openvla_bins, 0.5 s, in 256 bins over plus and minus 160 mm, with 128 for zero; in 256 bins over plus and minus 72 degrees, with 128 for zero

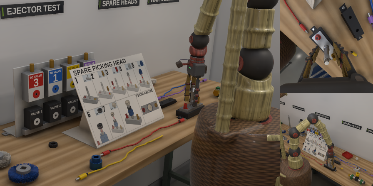R 237 30 1850, -7 94 34, -25 -34 91, 55. Base. Camera 692, 6 -94 -33

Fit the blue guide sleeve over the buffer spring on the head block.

129 117 124 128 128 128 115 128 128 128
